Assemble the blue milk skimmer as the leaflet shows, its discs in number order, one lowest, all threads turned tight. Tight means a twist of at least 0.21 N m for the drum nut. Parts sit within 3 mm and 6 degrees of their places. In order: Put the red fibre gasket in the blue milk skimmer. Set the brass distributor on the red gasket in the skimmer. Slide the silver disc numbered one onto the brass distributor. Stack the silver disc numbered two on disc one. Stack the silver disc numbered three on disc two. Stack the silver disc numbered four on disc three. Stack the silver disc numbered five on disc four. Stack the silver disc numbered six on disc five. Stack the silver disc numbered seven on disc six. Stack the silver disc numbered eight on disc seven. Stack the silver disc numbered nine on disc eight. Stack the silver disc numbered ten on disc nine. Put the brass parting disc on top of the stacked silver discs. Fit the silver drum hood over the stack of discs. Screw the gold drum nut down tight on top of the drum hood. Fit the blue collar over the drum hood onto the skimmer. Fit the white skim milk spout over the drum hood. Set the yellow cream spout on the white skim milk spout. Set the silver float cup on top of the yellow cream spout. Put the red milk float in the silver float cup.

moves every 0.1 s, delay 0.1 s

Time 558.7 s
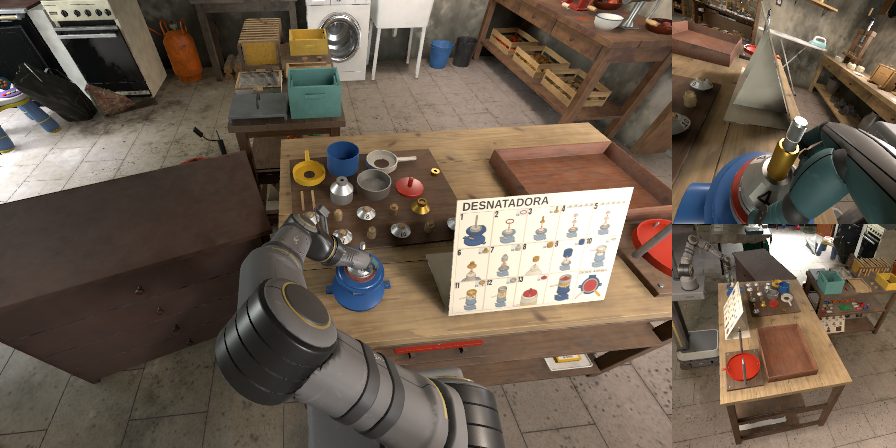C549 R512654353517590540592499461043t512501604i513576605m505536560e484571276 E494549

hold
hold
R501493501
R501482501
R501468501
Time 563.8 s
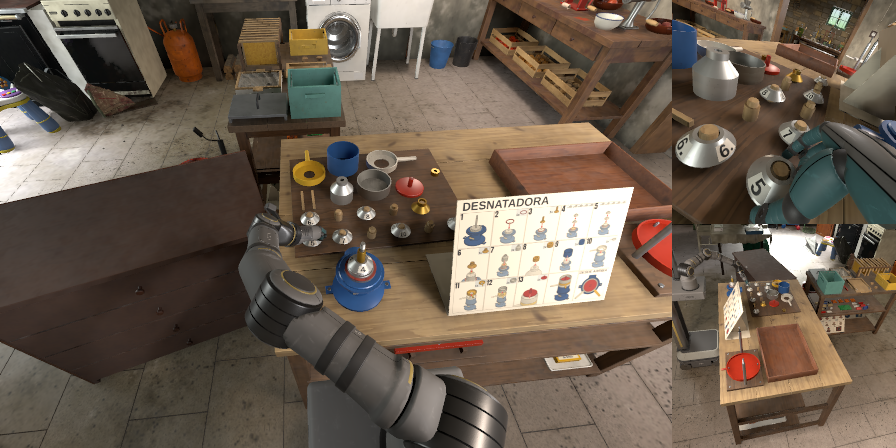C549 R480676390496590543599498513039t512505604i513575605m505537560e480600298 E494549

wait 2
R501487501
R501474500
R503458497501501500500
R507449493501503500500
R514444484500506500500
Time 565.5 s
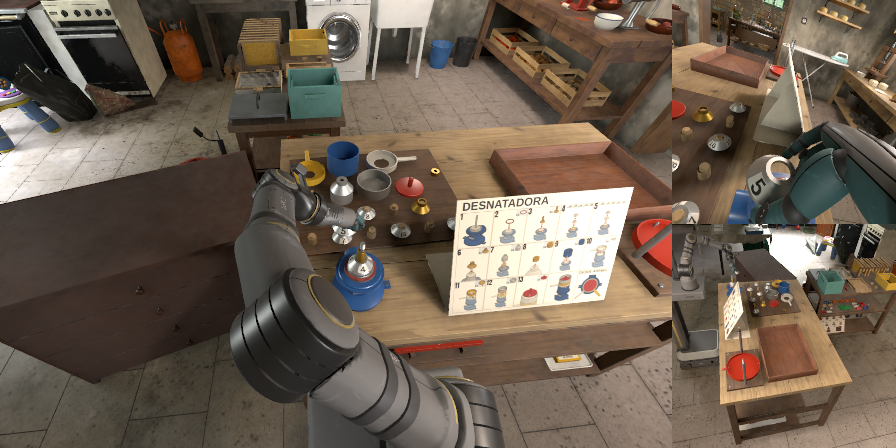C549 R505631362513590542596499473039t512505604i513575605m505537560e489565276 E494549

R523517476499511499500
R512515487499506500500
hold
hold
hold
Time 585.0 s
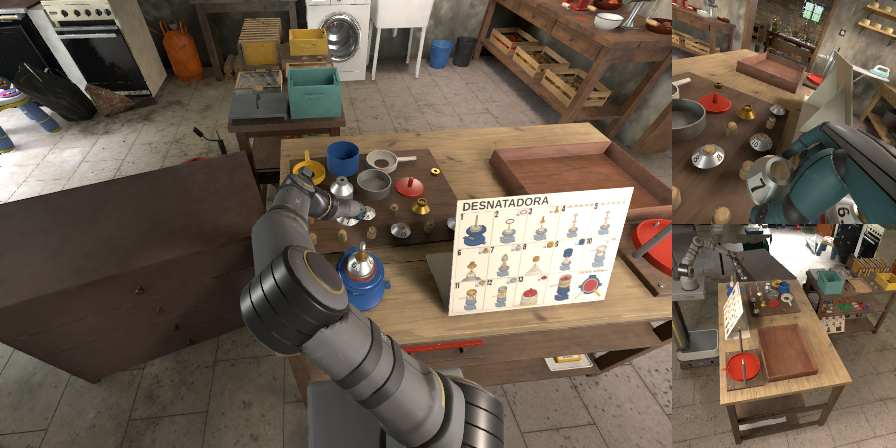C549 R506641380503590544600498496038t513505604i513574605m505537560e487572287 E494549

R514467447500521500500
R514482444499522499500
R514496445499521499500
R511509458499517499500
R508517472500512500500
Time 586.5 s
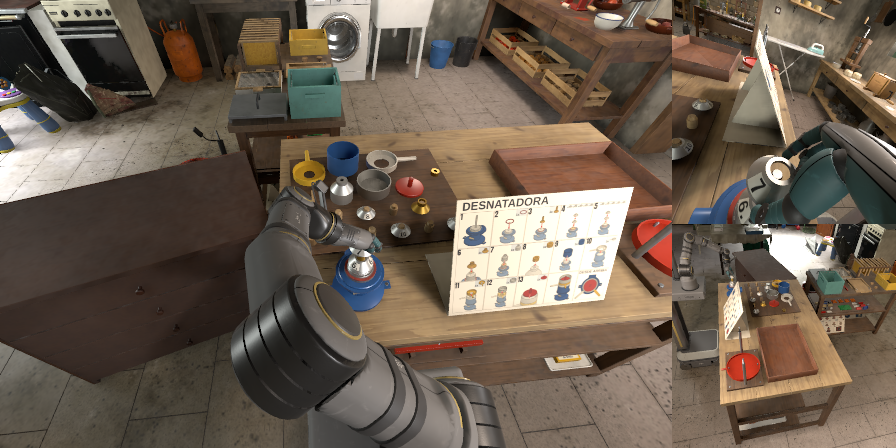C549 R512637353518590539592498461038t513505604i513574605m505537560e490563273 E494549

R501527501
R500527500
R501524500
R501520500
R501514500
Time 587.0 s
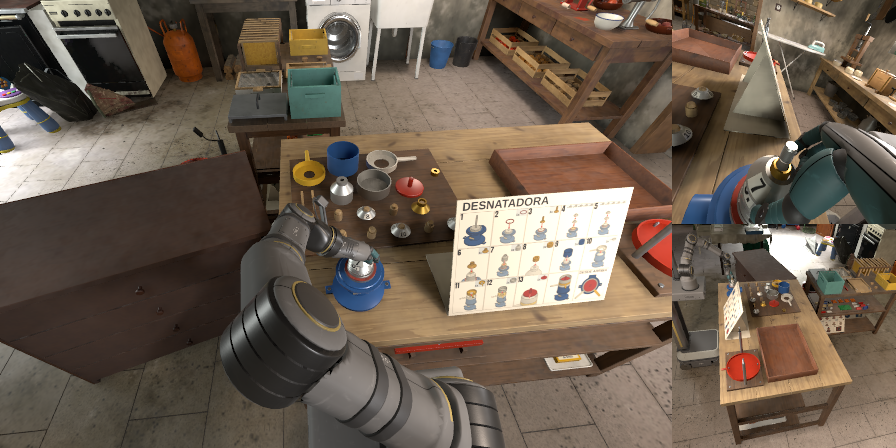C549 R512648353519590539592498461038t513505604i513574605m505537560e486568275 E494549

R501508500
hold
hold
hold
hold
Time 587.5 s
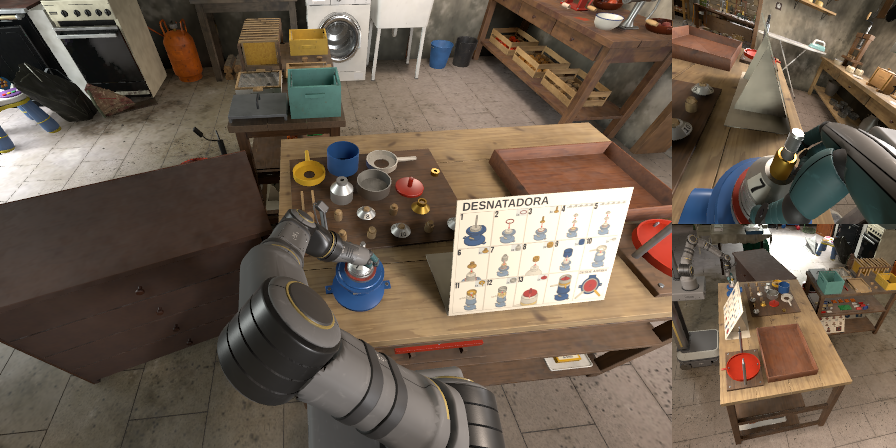C549 R512651353518590539592498461038t513505604i513574605m505537560e485570276 E494549

Rt500501500i500499500
Rt500499500i500501500
Rt500498500i500502500
Rt500498500i500502500
Rt500497500i500503500
Rt500494500i500506500m500500501
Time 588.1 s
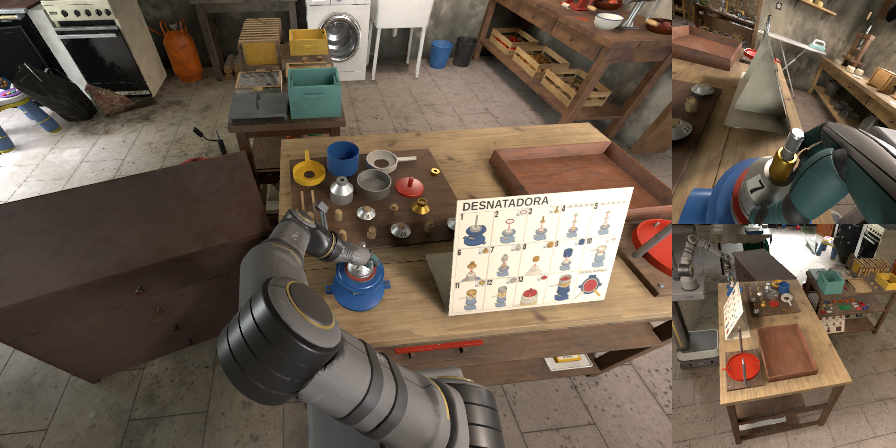C549 R512651353518590539592498461041t513503604i512576605m505537560e485570276 E494549

hold
Rm500500502
hold
R501498501
R501487501
R501473501
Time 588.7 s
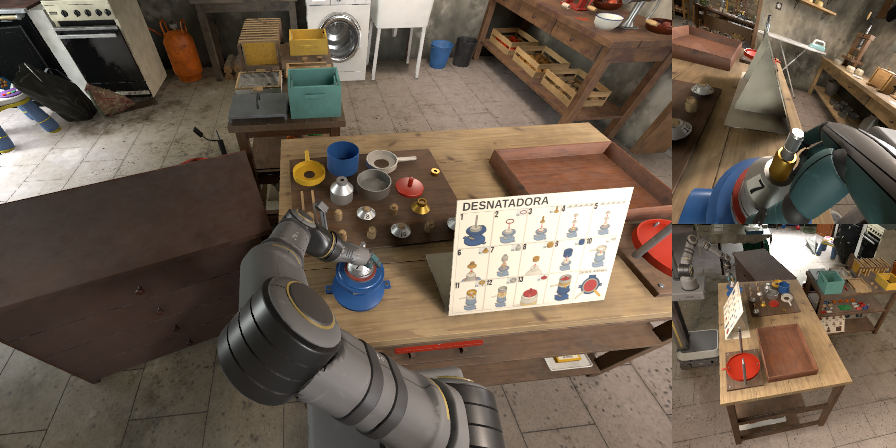C549 R512651353518590539592498461050t513497604i512582605m505537562e485570276 E494549

R501458501
R502450502500499500500
R506453509500495500500
R512464518500489500500
R517488532500484500500
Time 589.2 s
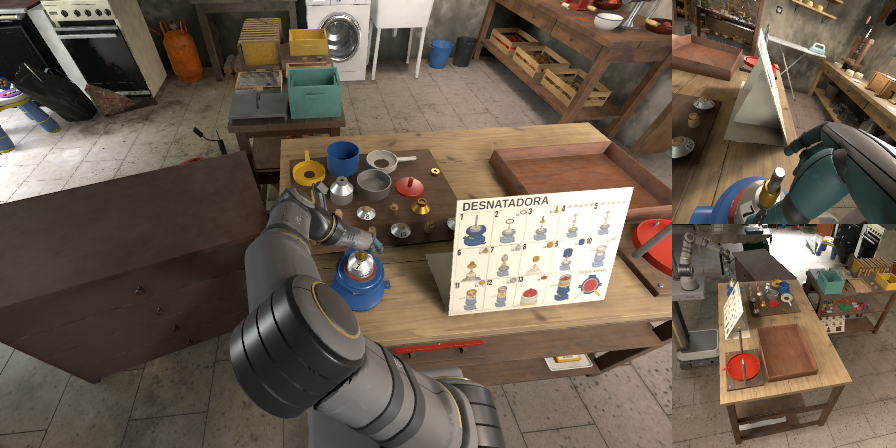C549 R512636354517590540593499463050t513497604i512582605m505537562e491563273 E494549

R520511545500481499500
R518527555500481499500
R515533561500482500500
R511534564501484500500
R509534566501486501500
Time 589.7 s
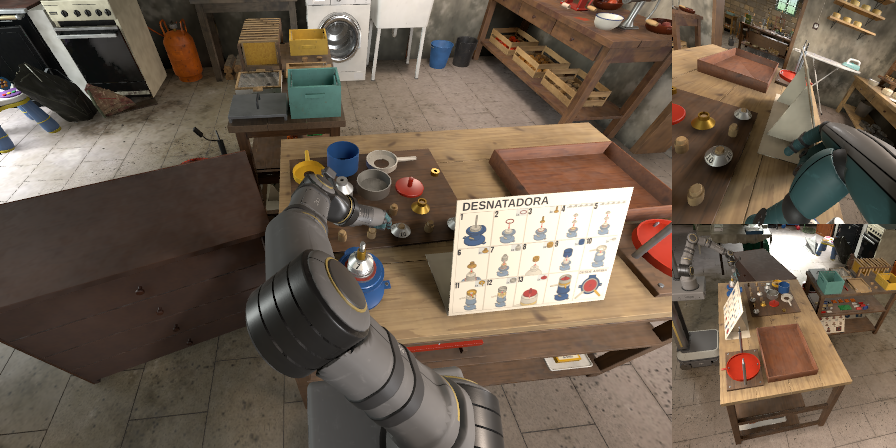C549 R519638371509590542599498485050t513497604i512582605m505537562e491565282 E494549

R507533567501488500500
R505533567501489501500
R504533567501489501500
R504535565501490501500
R504539559500491501500
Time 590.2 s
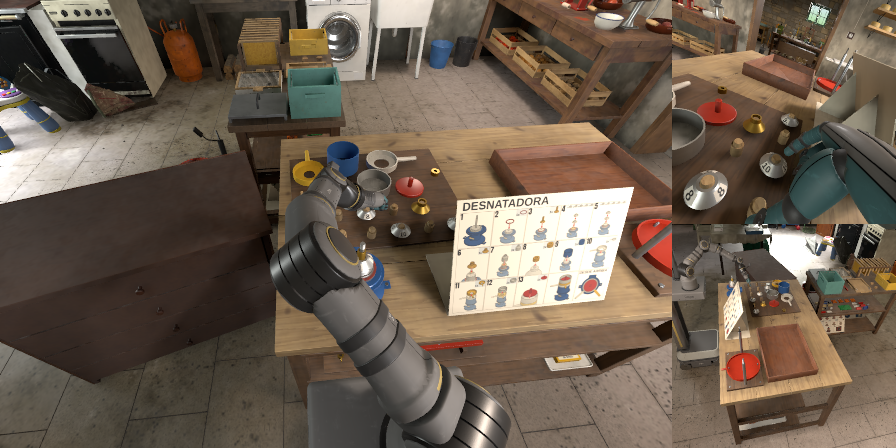C549 R521651398501590543600497502050t513497604i512582605m505537562e492579303 E494549

R504544550500492501500
R503544535
R502539520501496501500
R501527509
hold
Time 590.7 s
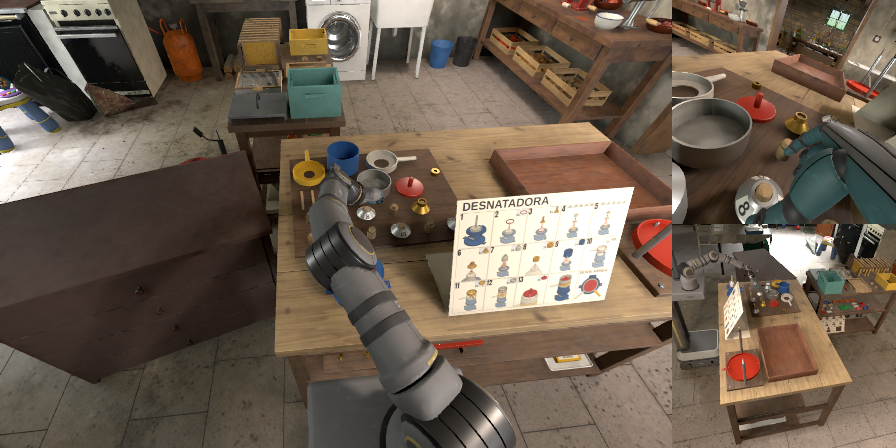C549 R522667417497590543599498512050t513497604i512582605m505537562e500598318 E494549

hold
hold
hold
hold
R500509500
R500517499
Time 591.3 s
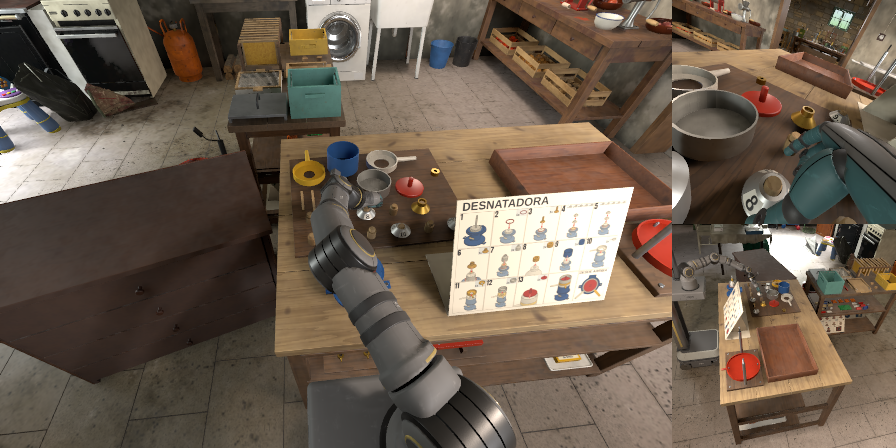C549 R522671417496590544599498513050t513497604i512582605m505537562e500601319 E494549

R500521499
R501519499
R501512500
R501506500
hold
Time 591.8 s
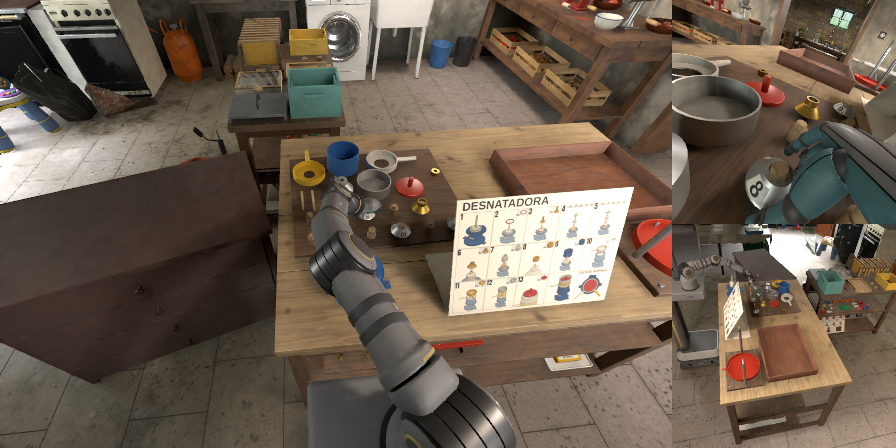C549 R522677417496590544599498513050t513497604i512582605m505537562e500605319 E494549

hold
hold
Rt500507500i500494500
hold
Ri500494500
Rt500501500i500498500
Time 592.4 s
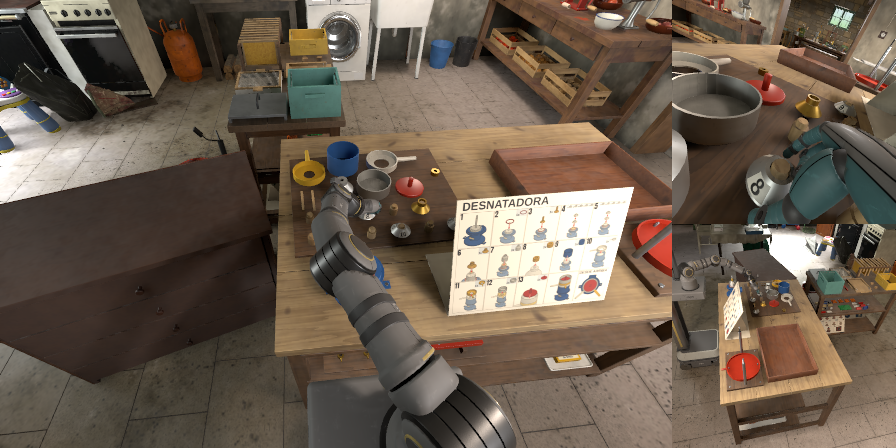C549 R522678417496590544599498513041t513503604i512577605m505537562e500605319 E494549

Rt500503500i500497500m500500499
Ri500497500m500500501
Rm500500499
hold
R501498500i500497500m500500498
R501496500
R501494500
Rt500503500
hold
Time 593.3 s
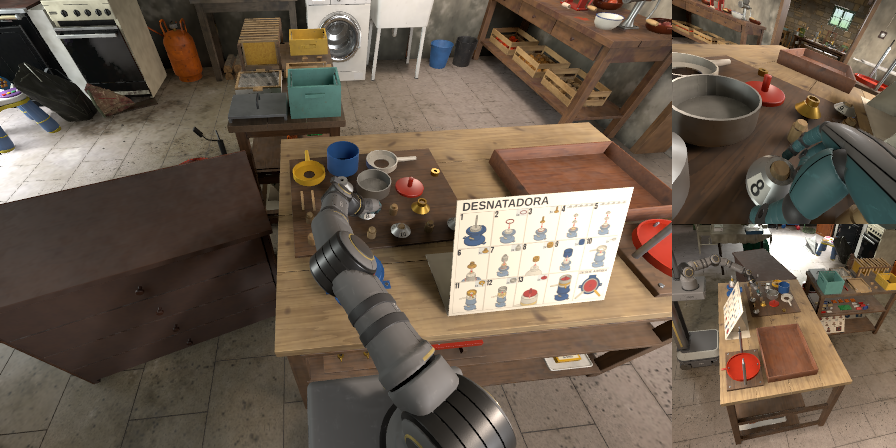C549 R522677417496590544599498513039t513504604i512574605m505537560e500605319 E494549

R500499500
hold
hold
R501487500
R501474499
R500458495500501500500
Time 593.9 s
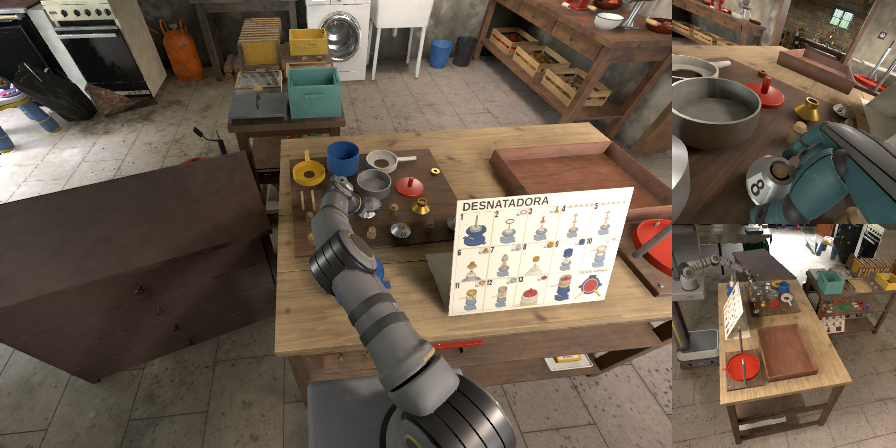C549 R522676417496590543599498513038t513505604i512574605m505537560e500604319 E494549

R499451487500502500500
R497448474500504500500
R494450460500507500500
R493453450500508500500
R492456444499509500500
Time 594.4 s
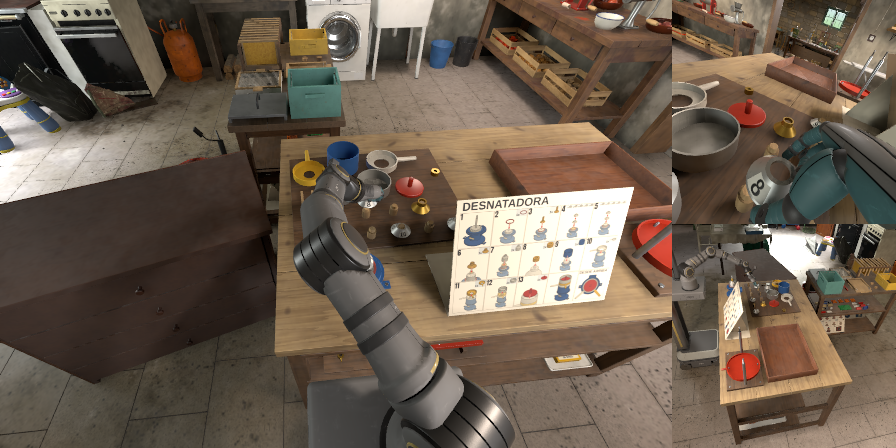C549 R520656409498590544600498508038t513505604i512574605m505537560e496589312 E494549

R493458442499510500500
R492459441499510500500
R492460440499510500500
R492462440499510499500e504463451
R492467437499511499500e508467451
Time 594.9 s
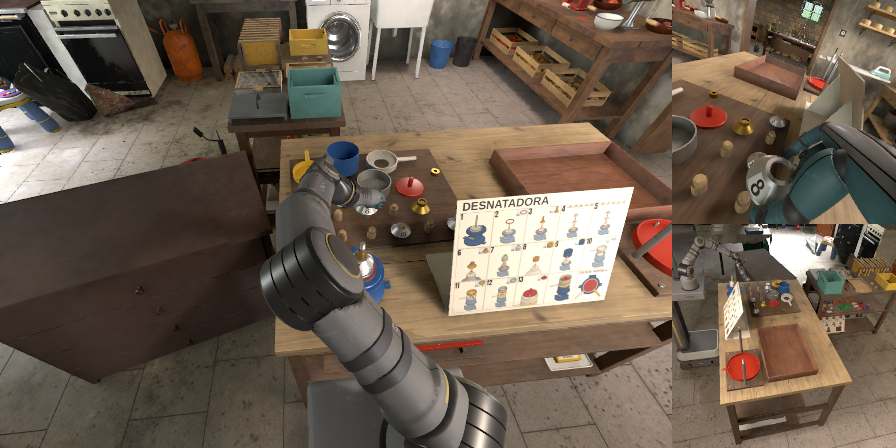C549 R517639385503590544600499496038t513505604i512574605m505537560e491571292 E494549

R491475435499511499500
R491486434499511500500
R492498437500511500500
R494510451500509500500
R496517467
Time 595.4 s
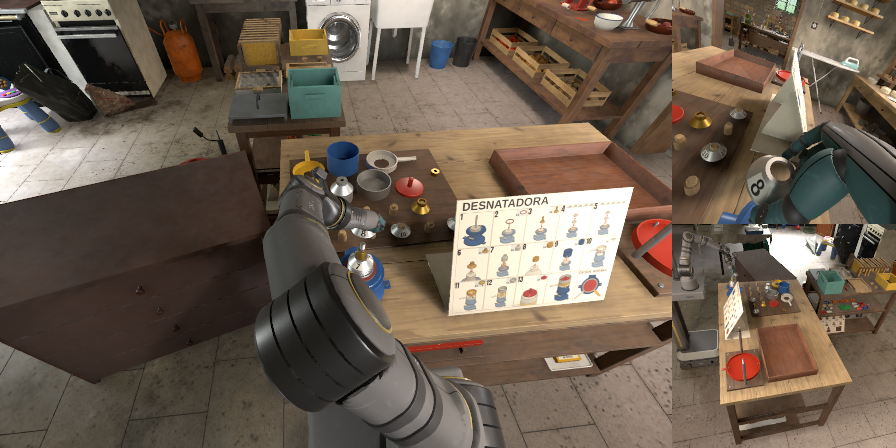C549 R513631360509590543598499482038t513505604i512574605m505537560e495559273 E494549

R498515483
hold
R501503498499501500500
hold
R501500501
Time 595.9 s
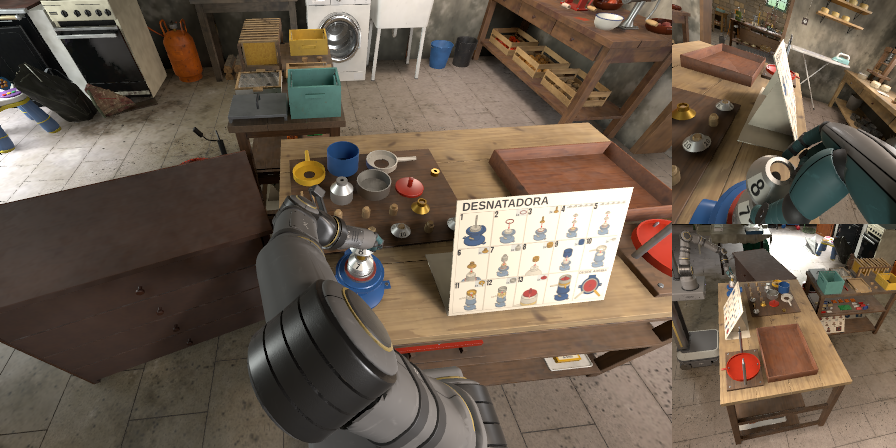C549 R512636353511590543598498478038t513505604i512574605m505537560e495559269 E494549

hold
hold
R501507501
R501515501499500500500
R501523501
R500526501
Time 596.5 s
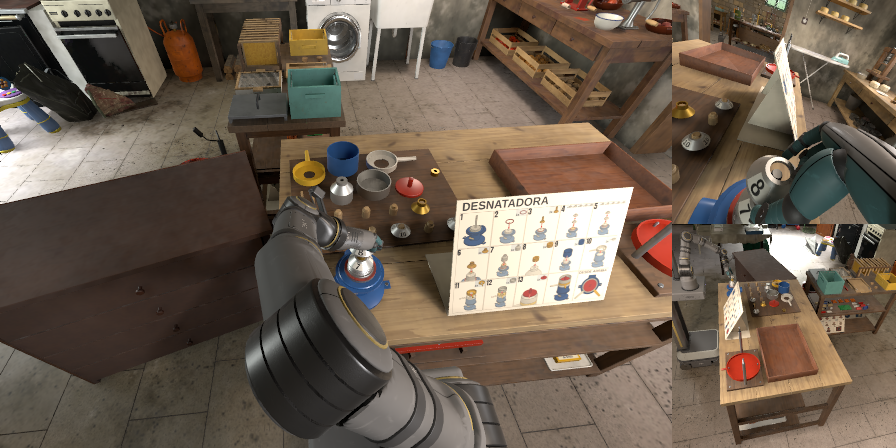C549 R512638353511590542597498478038t513505604i512574605m505537560e494560270 E494549

R500525501
R501523501
R501519500
R501516500
R501510500
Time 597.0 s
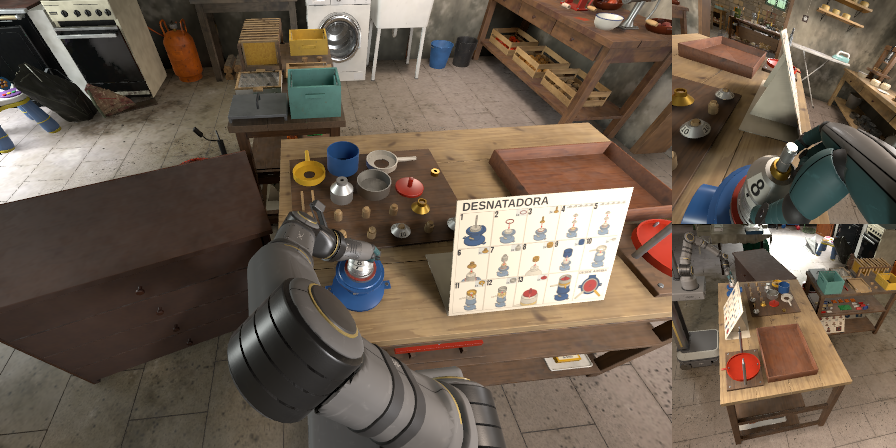C549 R512647354512590541597498478038t513505604i512574605m505537560e489564273 E494549

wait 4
Rt500501500i500499500
Rt500501500i500499500
Rt500499500i500501500
Rt500498500i500502500
Rt500497500i500503500
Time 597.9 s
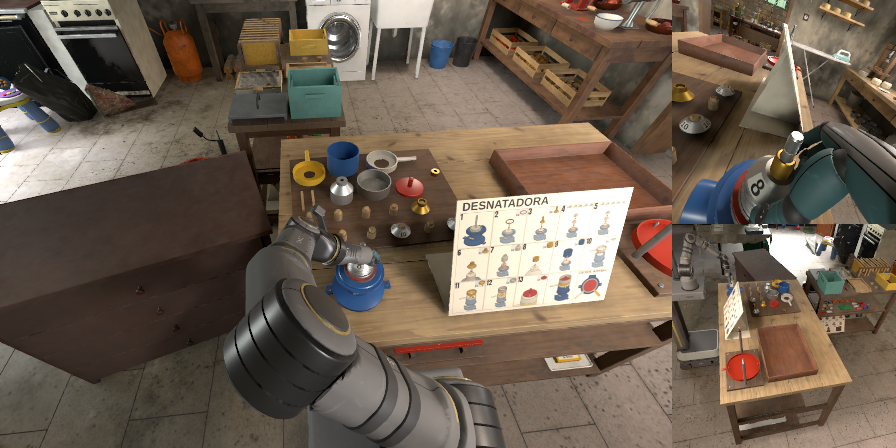C549 R512650353511590541597498478039t513504604i512575605m505537560e488565273 E494549

Rt500496500i500504500
Rt500496500i500504500m500500501
hold
Rm500500502
hold
R501495500
R501487500
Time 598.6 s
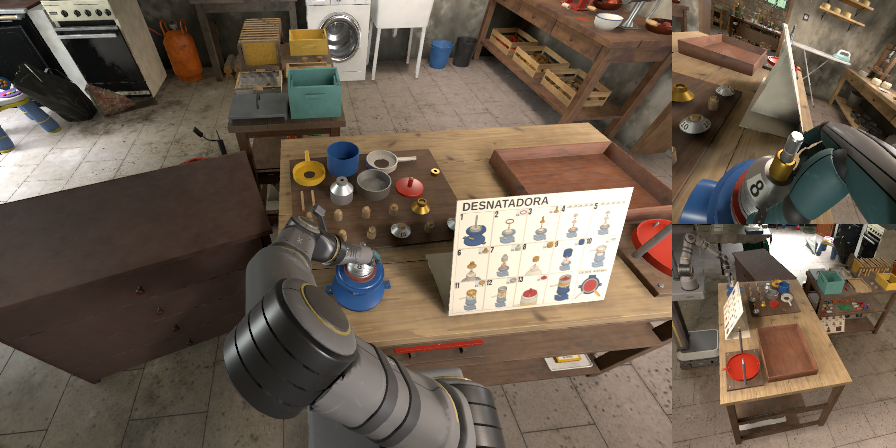C549 R512650353511590541597498478047t513499604i512580605m505537562e488565273 E494549

R501476501
R501465501
R501458501
R501455500
R501459500
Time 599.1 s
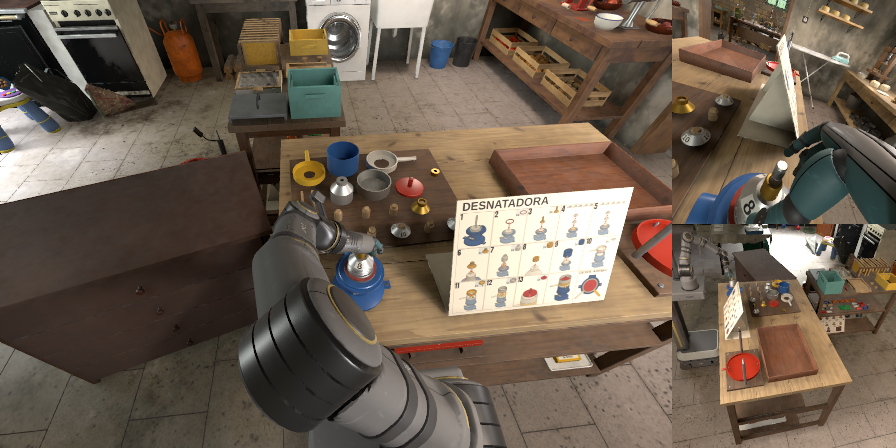C549 R512638353511590541598498478047t513499604i512580605m505537562e493561270 E494549

R501465501
R501476501500500500500
hold
hold
hold
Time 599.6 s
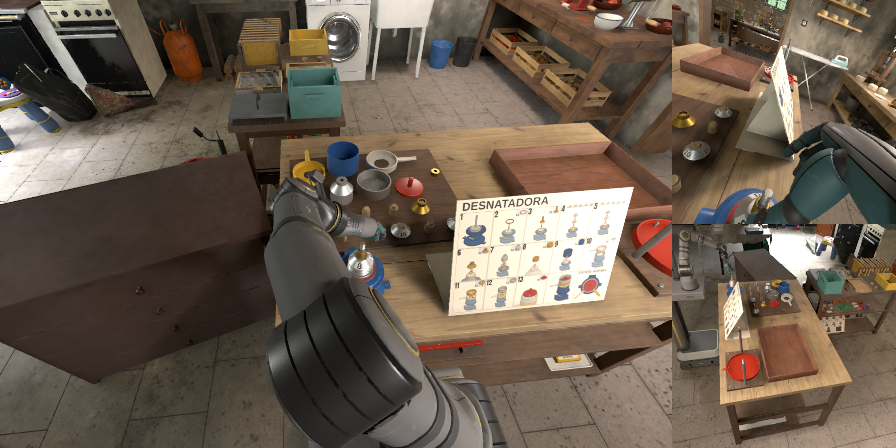C549 R512627353511590541598498478047t513499604i512580605m505537562e499556268 E494549

hold
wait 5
B504501500
B514503499
B525504499
B526504499
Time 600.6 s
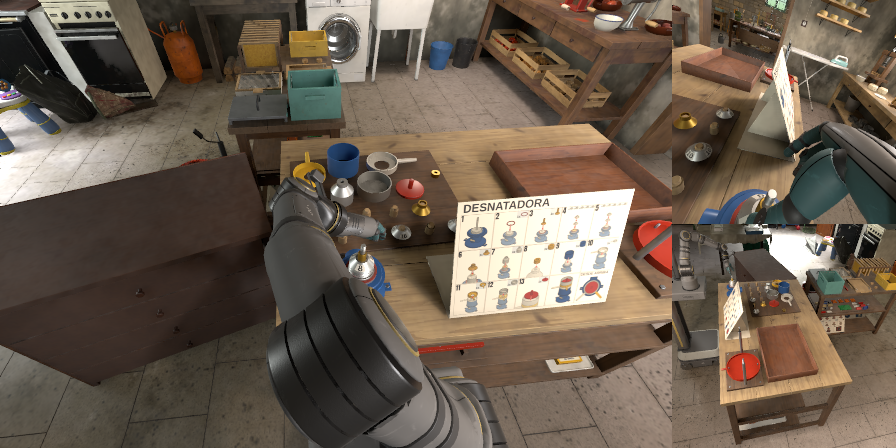C549 R512627354511590542598498478047t513499604i512580605m505537562e499556267 E494549

B516503500
hold
hold
hold
hold
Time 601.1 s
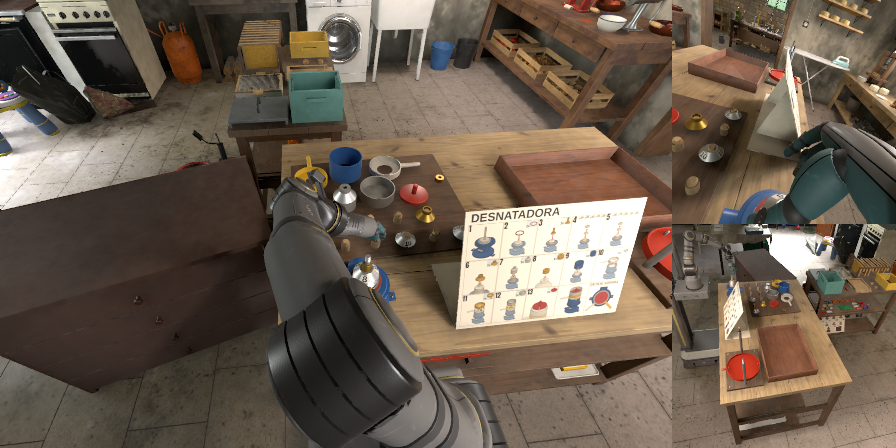C549 R512627354511590542598498478047t513499604i512580605m505537562e499556268 E494549

hold
hold
R509502508500501500500t500499500
R519505517500502500500t500498500i500502500
R532508530500504500500
R541511538500504500500
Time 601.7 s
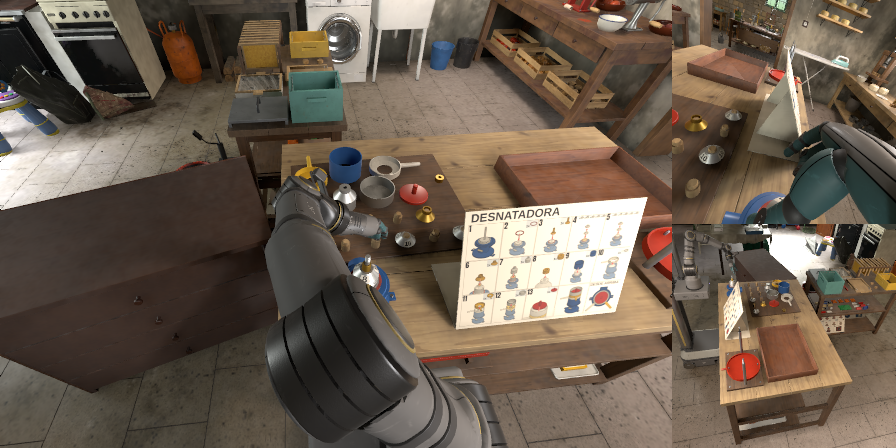C549 R514628355512590541597498477048t513498604i512581605m505537562e498557269 E494549

R547512543500505500500
R550514545500505500500
R552515544501506500500
R553516544501506500500
R554517542501506500500
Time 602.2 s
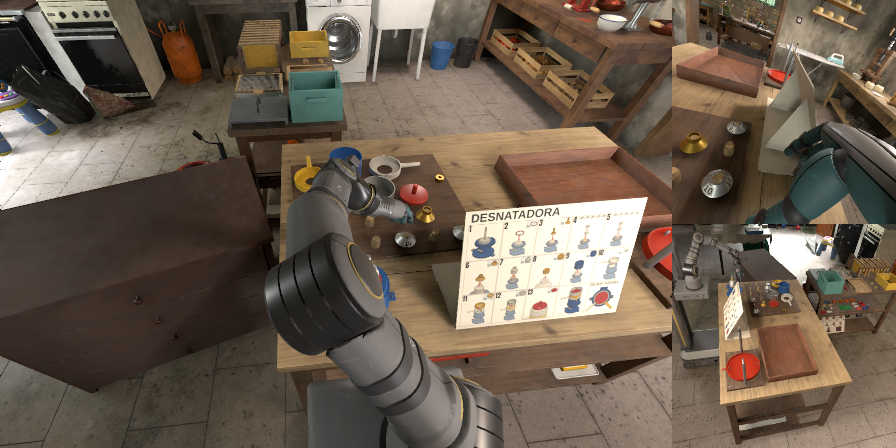C549 R532633372515590540595498470050t513497604i512582605m505537562e495563286 E494549

R554518540500506500500
R555519538501506500500
R556521535501506500500
R557523531501506500500
R558525527501506500500
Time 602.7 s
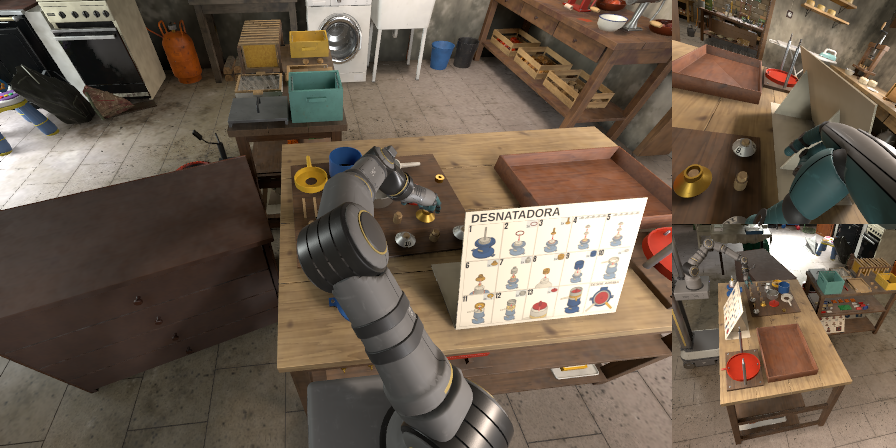C549 R554640387519590539592498461050t513497604i512582605m505537562e501574306 E494549

R559528521501507501500
R560530515501507500500
R559533509501508500500
R557536505501507500500
R550541503501506500500
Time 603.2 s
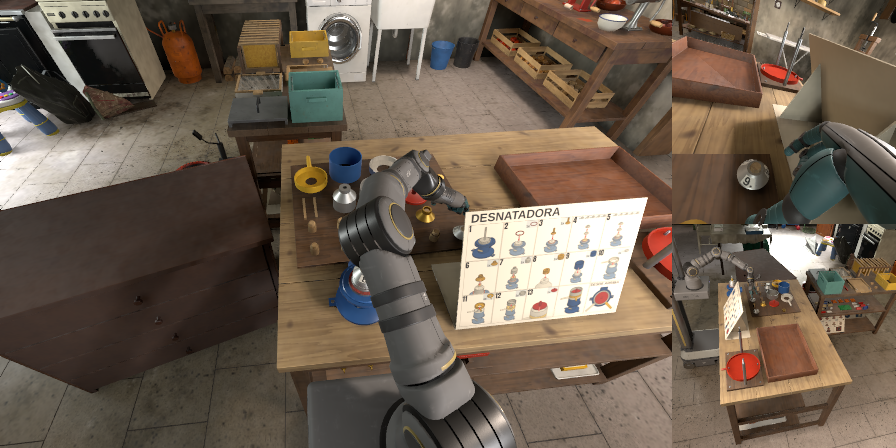C549 R577652396522590537588498452050t513497604i512582605m505537562e513586320 E494549

R542544502500505500500
R528542501
R516536501500502500500
R507523500
hold
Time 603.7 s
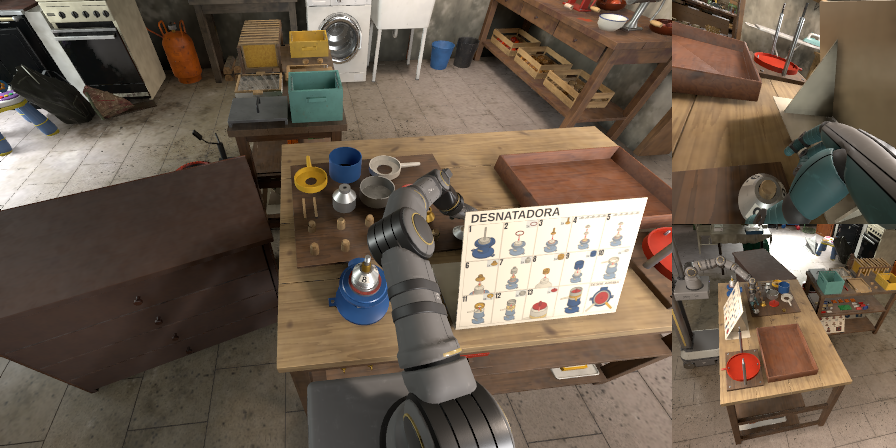C549 R593668396525590535584498446050t513497604i512582605m505537562e524599327 E494549

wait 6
R500499500
hold
hold
R500508500
R500516500
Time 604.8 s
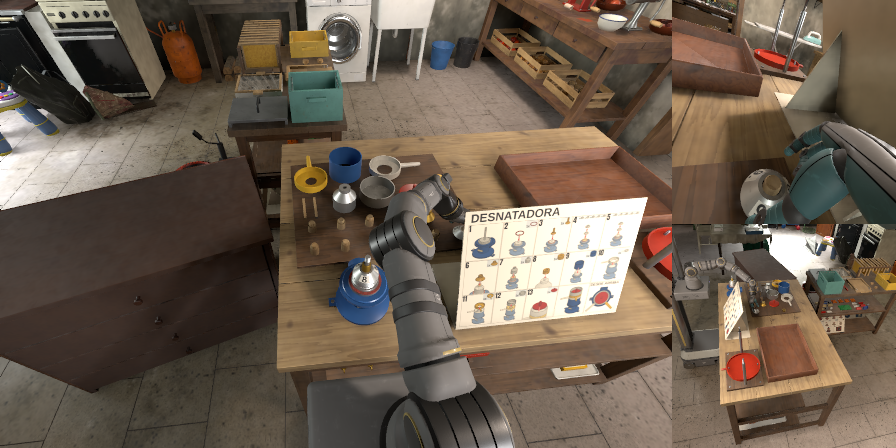C549 R593671396525590535584498446050t513497604i512582605m505537562e525601327 E494549

R500520500
R500519500
R500512500501500500500
hold
hold
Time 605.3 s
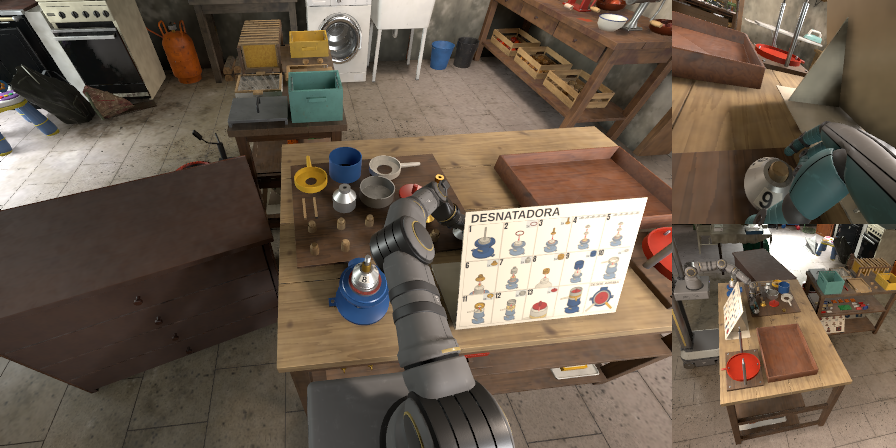C549 R593678396525590535584498446050t513497604i512582605m505537562e526605328 E494549

hold
hold
Rt500507500i500493500
hold
Rt500506500i500494500
Ri500497500
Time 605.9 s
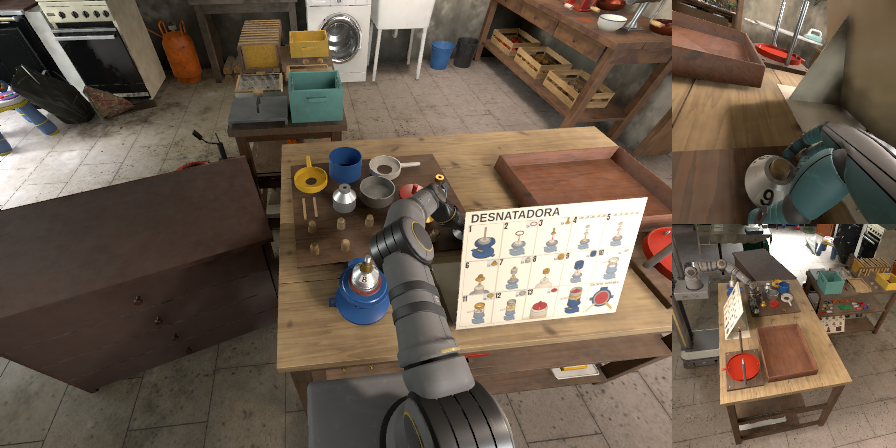C549 R593678396525590536584498446041t513503604i512575605m505537562e525606328 E494549

Rt500503500i500496500m500500499
hold
hold
Rt500503501i500497501m500500499
R500498500
R500495500m500500499
R500494500t500503500m500500499
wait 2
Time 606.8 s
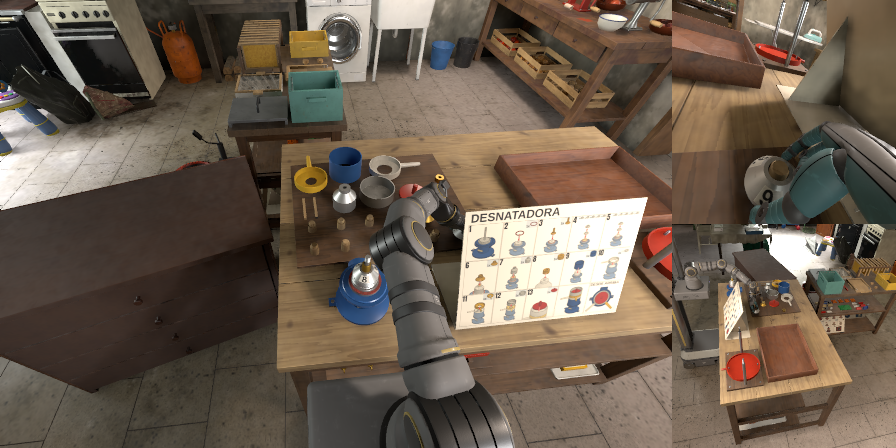C549 R593677396525590536584498446038t512504605i512573606m505537561e525605328 E494549

hold
hold
R500488500
R500475500
R496460500
R490452499
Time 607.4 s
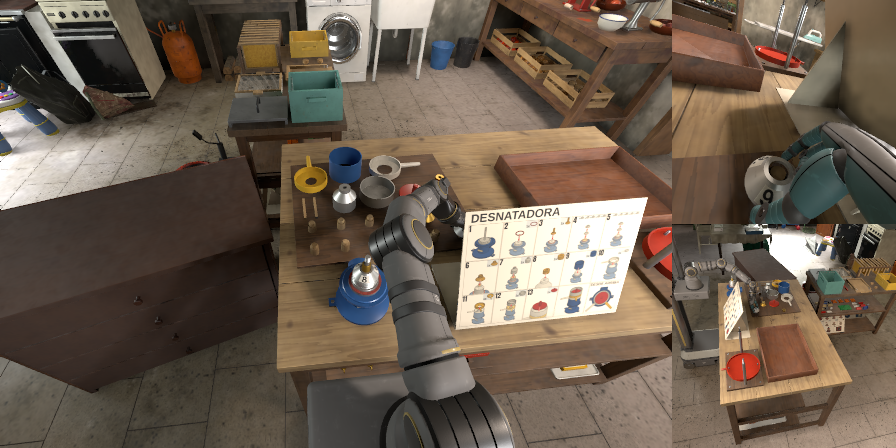C549 R593674396525590536584498446038t512505605i512573606m505537560e525603327 E494549

R477449499
R465449497
R454453493
R448457489
R446462482
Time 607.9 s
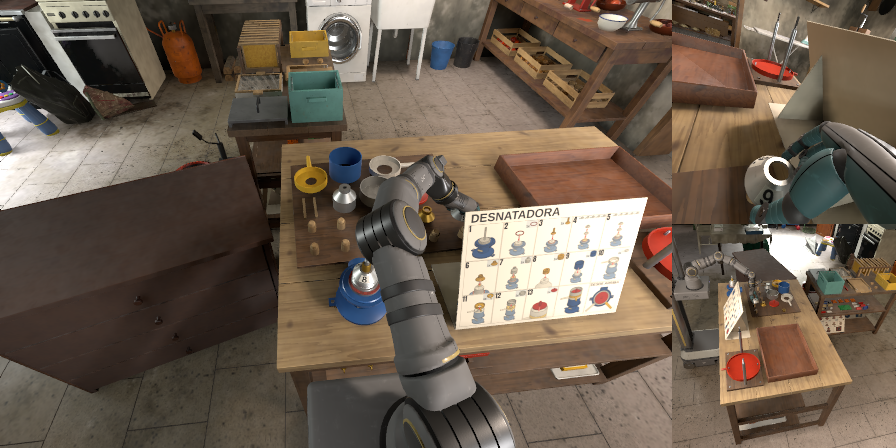C549 R583654396525590536584498446038t512505605i512573606m505537560e517590323 E494549

R445466477
R446470470
R447473464
R449477459
R451480455
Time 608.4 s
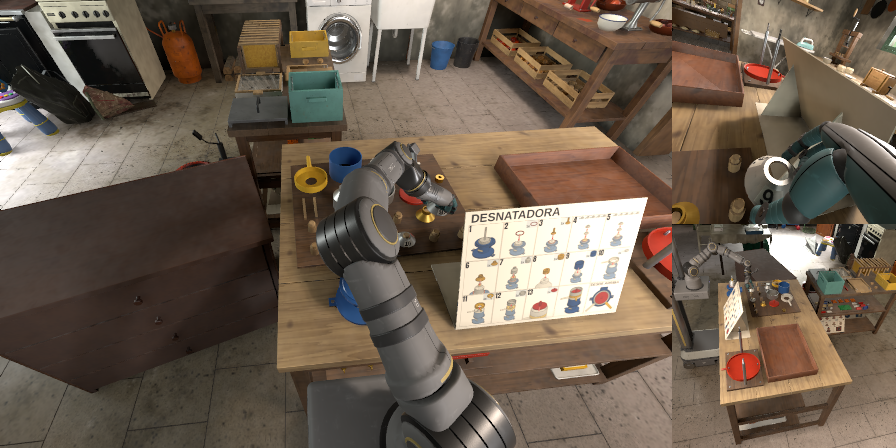C549 R561640386525590537584499446038t512505605i512573606m505537560e503577310 E494549

R453483452
R454486450
R454487449
R453489450
R451491452
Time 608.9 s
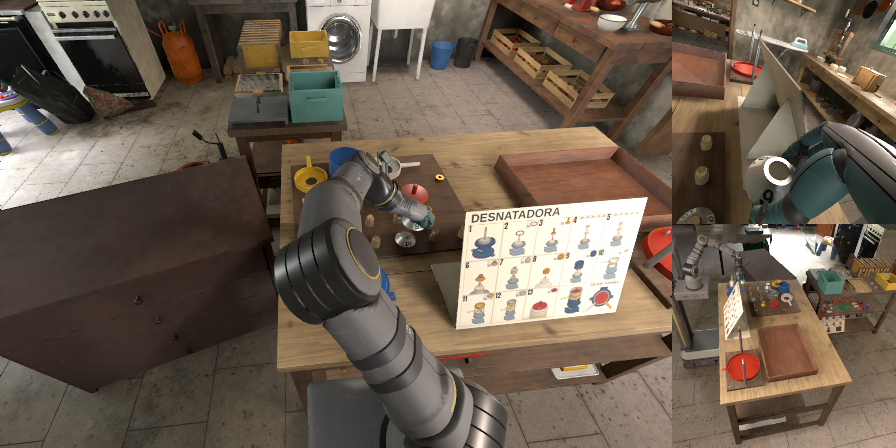C549 R542633367525590537584499446038t512505605i512573606m505537560e495565290 E494549

R449494454e502485459
R449499458
R451504462
R462512472
R474517482
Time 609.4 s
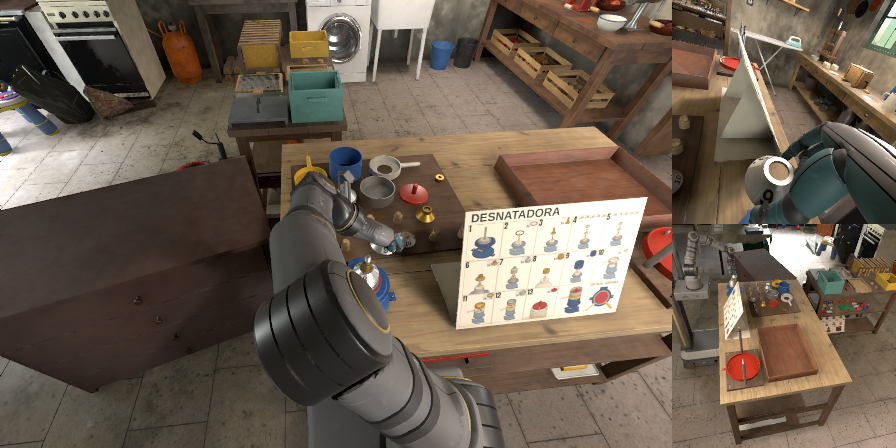C549 R521631349525590537584499446038t512505605i512573606m505537560e495559273 E494549

R487515492
hold
hold
hold
hold
